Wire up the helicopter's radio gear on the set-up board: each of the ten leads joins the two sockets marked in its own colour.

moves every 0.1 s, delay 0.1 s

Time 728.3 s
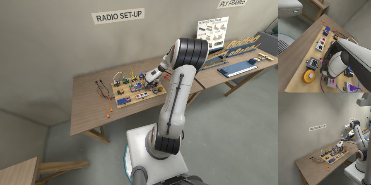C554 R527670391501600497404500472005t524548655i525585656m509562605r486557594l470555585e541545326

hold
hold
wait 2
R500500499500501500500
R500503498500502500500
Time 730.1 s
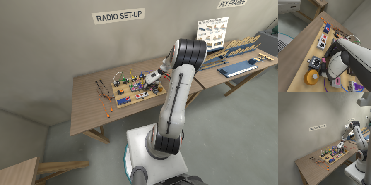C554 R527676391501600496403500476012t525543654i525591656m509561605r486557594l470555585e542547328

Rt500503500i500495501
Rt500498500i500500501
Rt500501499i500498500m500501499r500500499l500500499
Rt500505498i501495498m500500496r500500496l501500496
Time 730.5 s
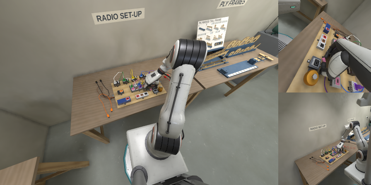C554 R527676391500600496403499476009t525545655i525588656m509561605r486557594l470555585e542547328

Rt500507497i501493497m500500495
R501501499i501493498m500500495r500500496l501501496
R500498499t501505499m500500495r500500496l501501496
R500495499i501496499m500500496r500500496
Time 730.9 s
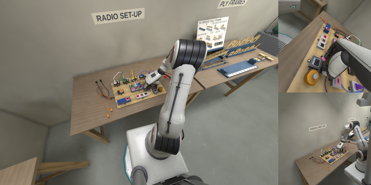C554 R527676390500600496403499476002t525549653i526584654m509562599r486557589l470556580e542547328

R500493499t500502500i500498500m500500496r500501496l500501497
R500491499i500500501m500500496r500501496l500501497
R500488499t500501500i500500501m500501496l500501497
R500487499i500499501r499502498l500501498
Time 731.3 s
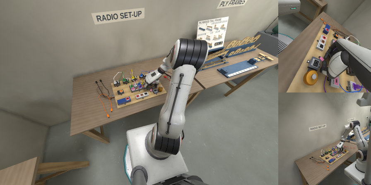C554 R527672390501600496403500475000t525552653i526582655m509562593r486557583l470557575e542545326

R500491499t500502500i500498500m500501499l500501499
Rt500503502i500498502m500499513r500499511l500498510
Ri500497501m500499514
Rt499503501i500496501
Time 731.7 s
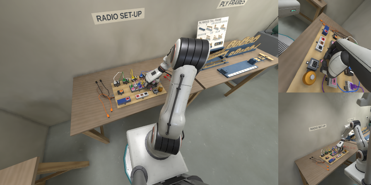C554 R527670390501600496403500476000t525554654i526580657m509561599r486557589l470556580e542544325

Rt499504500i500495500
Rt500504500i501495500
Rt500499500i500502500
Rt500492500i499508499
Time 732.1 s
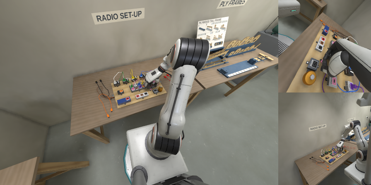C554 R527670390501600496403500476000t524557655i527576657m509561606r486557594l469556585e542545325

Rt500488500i498512499
hold
hold
hold
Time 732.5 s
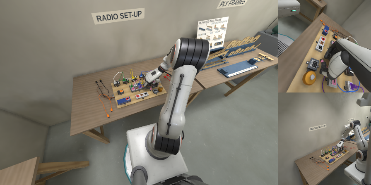C554 R527670390501600496403500476008t524545655i525588656m509562606r486557594l469556585e542545325

hold
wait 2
R500500501500503500500
R499502503500506500500
R499504502500507500500
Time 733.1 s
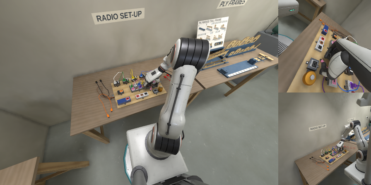C554 R527671391501600496402500479009t524545655i525588656m509562606r486557594l469556585e542545325

R499505501501506500500
R500507500501504500500
R500509499
R500509498
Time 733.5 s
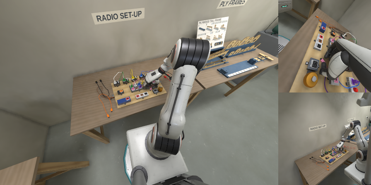C554 R527674392500600496401500486009t524545655i525588656m509562606r486557594l469556585e542545325

R500506499
R500503500
hold
hold
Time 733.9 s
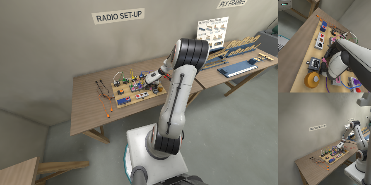C554 R527676392500600497401499486009t524545655i525588656m509562606r486557594l469556585e543546327

hold
Rt500507500i500497501
Ri500496501
Rt500506500i500496501
Rt500501499i500499500m500500499
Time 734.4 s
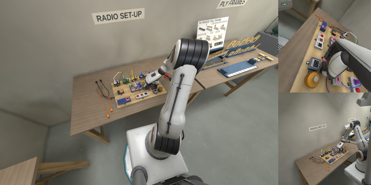C554 R527676392500600497401499486003t524550655i525586657m509562606r486557594l469556585e543546327

Rt501504497i501496498m500500497r500501497l501500497
Rt501507496i501493497m500499495r500500496l501501496
Ri501493497m500500495r500500496
R500499499t501507497m500500495r500500496l501501496
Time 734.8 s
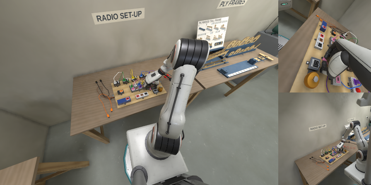C554 R527676392500600497401499486000t525551654i526583655m509561602r486557590l470556581e543546327

R500498499i501494498m500500495r500500496
Rm500500496r500500496l500501497
R501499499m500500496r499501496l500501497
Rt500504499i500497499m500500496r499501496l500501497
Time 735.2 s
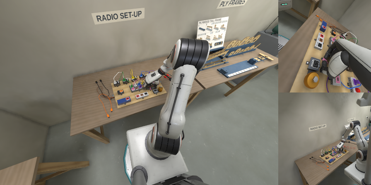C554 R527676392500600497401500486000t525552654i526583655m509562597r486557586l470557578e542545326

Rt500503499i500498499m500500496r500501496l500501497
Rm500501496r500501497
Rr500502499
Rm500501499r499502499
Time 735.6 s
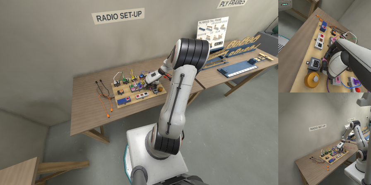C554 R527675392500600497401500486000t524552654i526583656m509562592r486558582l469559574e542545326

R500498499
R500496499
R500493499
R500490499
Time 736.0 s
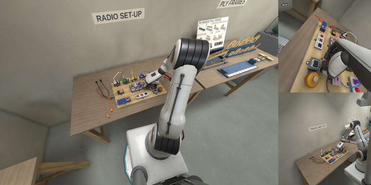C554 R527674391500600497401500486000t524552654i526583656m509563591r486560581l469559574e542545325

R500486499
R500483500
R500482500
R500483499
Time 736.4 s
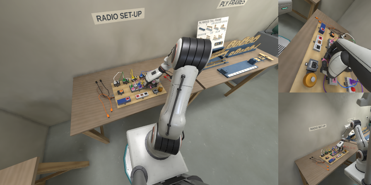C554 R527668392500600497401500486000t524552654i526583656m509563591r485560581l469559574e541543322

R500488499
R500495499
R500499499
hold
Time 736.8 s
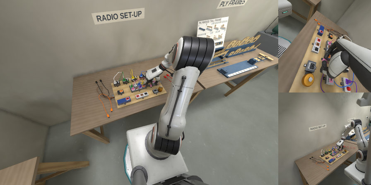C554 R527664392500600497401500486000t524552654i526583656m509563591r486560581l469559574e541542321

hold
Rr500501500
hold
R501500499
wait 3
R501487500
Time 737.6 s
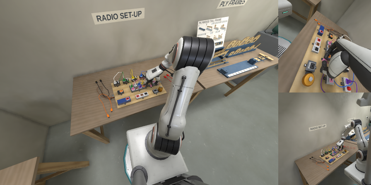C554 R527664392500600497401500486000t524552654i526583656m509563591r486560581l469559574e541542321

R503474501499499499500
R508471506497496499500
R512476512494493499500t501504499i501496499r500500499
R514486515492492498500t501505498m500500499l500500499
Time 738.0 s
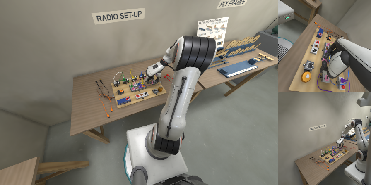C554 R529654394501600494402500482000t524552654i526583656m509563591r486560581l469559574e541541320

R515495516493492498500t501506498i501495498r500501498
R515505515493493498500t501506497i501494497
R515514514493493498500t501507497i501493497m500501499
R511525511495494499500
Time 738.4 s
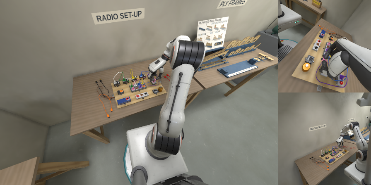C554 R536653400505599484404500470000t525552654i526583656m509563590r486561580l469559573e543549331

R508532508497496499500t501508497
R504529503498498499500
R501522500500499499500
R500512499
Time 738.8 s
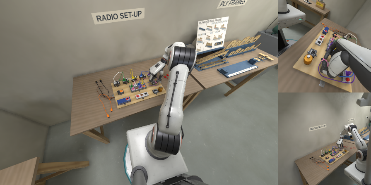C554 R539667403507597479406500465000t525553655i526583656m509564589r486561580l469559573e545561342

R500503499
Rt501507497l500501499
Rt500505498i500496498m500500499
R500500499t500504498m500499500l501500500
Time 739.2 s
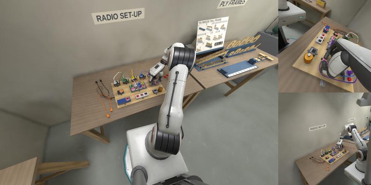C554 R539668403508598480406500465000t525553655i526583656m509564589r486561579l468560572e545561342

R500505499t500503498i500497499m500499502r500499501l501499502
R501509499m500499503r500499502
R501510499m500500503r500499503l501499502
R500507499m500500502l501499502
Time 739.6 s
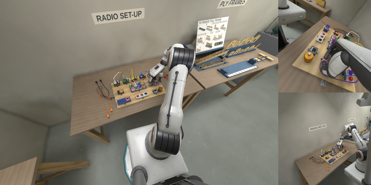C554 R539671403508598479406500465000t524553654i526582657m509563591r486560581l469559574e546562342

R499506499m500500502
R499505501r500500501
R499505502
R498504502t500504499
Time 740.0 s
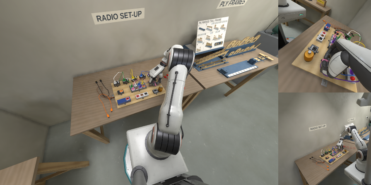C554 R539674404508598480406500465000t525552654i526582656m509563593r486560583l469558575e546563344

R499504501i501496499m500500499r499500499l501501499
R499505501t500505499m500500497r499501498l500501498
R499506500t500506498i501495498r500501497
R499506500m500501497l500501498
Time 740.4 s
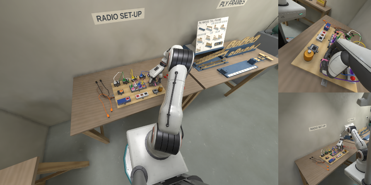C554 R539674404508598480406500465000t526552654i526582655m509563591r486560581l469559574e546564344

Rr500501498
hold
hold
R500504499i500495500m500499501r500500501l501499501
R500503499t499502500i500498501m500498507r500498506l500500503
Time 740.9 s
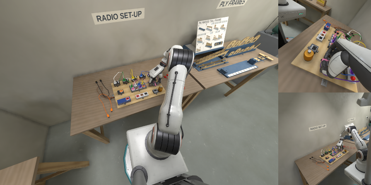C554 R539674404508598480406500465000t526552654i526582655m509564589r486561580l469559573e546563344

R500503500t499498501i500501502m500499508r500496512l502496507
R499504501t499497501i500502501m500498511r500498507l501498506
Rm500500506r500500503
R498502500t498498500i499501500r500500504l500500502
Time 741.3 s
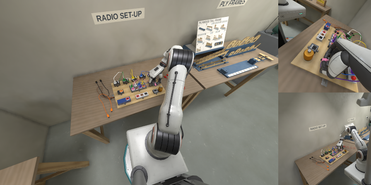C554 R539675404508598480406500465001t526550654i526584656m509561601r486558589l470557580e546564344

Rm499500504r500499505l500500502
R499500500m499500504r500500503l500500502
Rt497499501r500500501l500500502
Rm500501502l500500502
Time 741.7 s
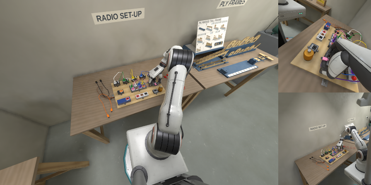C554 R539676404508598480406500465002t525549654i525584656m509561604r486558593l469556582e546564345

Rt497496501i499503501l501500502
R500499500t497495501i499504501l501499501
R501499499l501499501
Ri499503501
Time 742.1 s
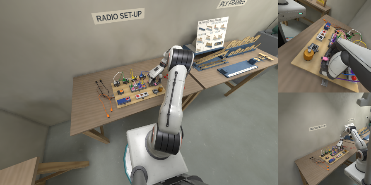C554 R539675404508598480406500465006t524546655i525586656m509562605r486557594l470556584e546564344

Rt498498500
hold
Rt499499499
Rt499500499
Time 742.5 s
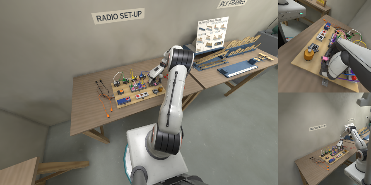C554 R539675404508598480406500465009t523544655i525587656m509562606r486557594l470555584e546564344

hold
Rt500501500
R499499499497499499500t500502500
R498498499494497498500
R498498499492497497500t500502499
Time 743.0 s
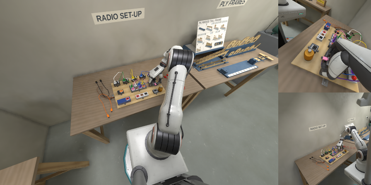C554 R539675404508597478406500465009t524544655i525588657m509562606r486557594l470555584e546565345

R498498499492497496500
R497498499493497496500t500503499i500499500
R497498499493497497500
Ri500499499
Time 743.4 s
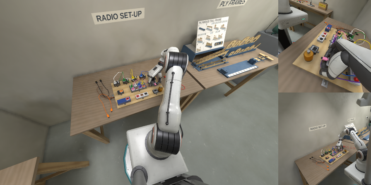C554 R539674403514593467408500460009t525545655i525588657m509562606r486557594l470555584e544572350

R499499500t499503499
hold
hold
hold
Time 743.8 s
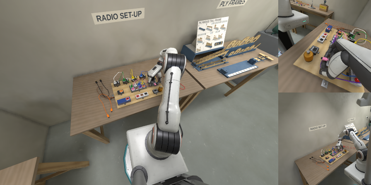C554 R539674403515592465409500460008t525546655i525587656m509562606r486557594l470555584e543573351

Rt499505499i501495500
hold
Ri500495500
Rt499504499i500495500
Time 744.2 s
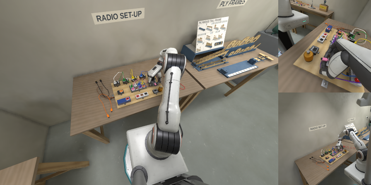C554 R539674403515592465409500460004t525548655i526583657m509562606r486557594l470555584e543573351

Ri500495500
Rt499500499i500499499
Rt499503498i501497498m500500499r500500499
Rt499506497i501495497m500500496r500500496l500501497
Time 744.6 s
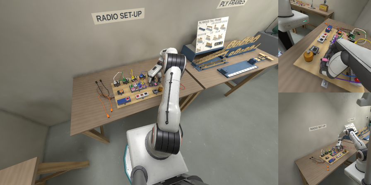C554 R539674403515592465409500460003t526548655i526581657m509562605r486557594l470555584e543573351

Rt499508497i501493497m500499495l501501496
Rm500500495r500500496
Ri501495498m500500495r500500496l501501496
Rm500500496r500500496
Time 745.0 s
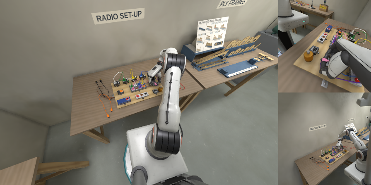C554 R539674403515592465409500460001t526548655i526579656m509561600r486557590l470556581e543573351

Rm500500496r500501496l500501497
Rm500500496r500501496l500501497
Rm500500496r499501496l500501497
R499499499502500500500m500500496r499501496l500501497
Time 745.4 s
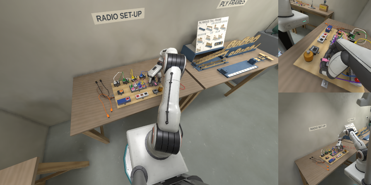C554 R539674403515592465409500460001t526548655i526579656m509562594r486558584l470558576e543573351

R500498498506502502500
R501498498510503504500m500501497r500502498l500501498
R502498498511504504500
R502498498509503503500m500502498r500502498
